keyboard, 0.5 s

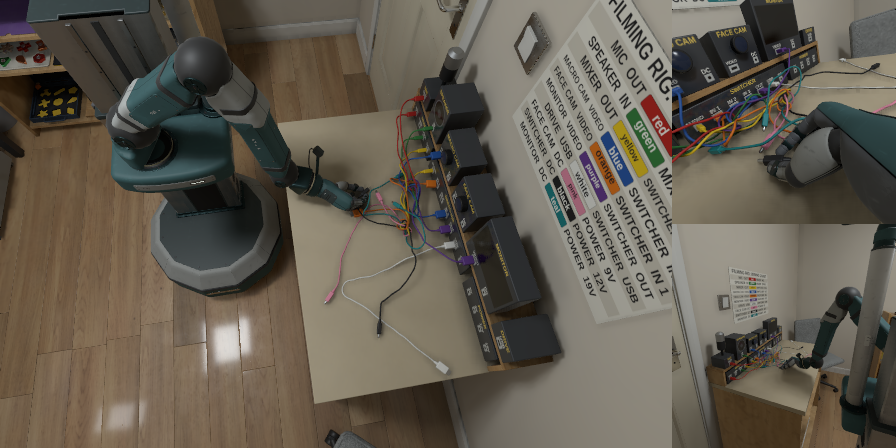R 111 984 499, 72 55 43, 51 0 -86, 2, tips 16 35 124, 16 60 125, 7 45 63. Base. Camera 996, 3 92 38, 100 -4 0

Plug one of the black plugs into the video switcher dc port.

> d5 r1 s8 e1 x2 thumb 1 5 -2 index 1 -5 -2 middle 0 -1 5
